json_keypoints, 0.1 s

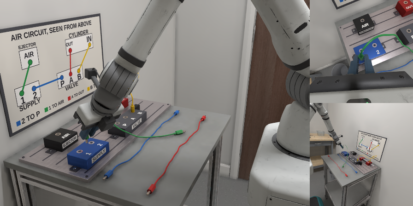R 589 209 120, 58 -15 -80, -30 -95 -4, 14. Base. Camera 110 782 495, 41 -84 -37, -90 -43 -1
{"arm": {"points": [518.4, 226.8, 216.0, 593.7, 224.9, 121.0, 583.4, 192.4, 119.6]}, "base": [0.0, 0.0, 0.000]}

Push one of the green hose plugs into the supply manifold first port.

{"arm": {"points": [537.4, 221.0, 195.4, 616.8, 210.3, 105.4, 611.7, 190.6, 105.6]}, "base": [0.2, 0.0, 0.000]}
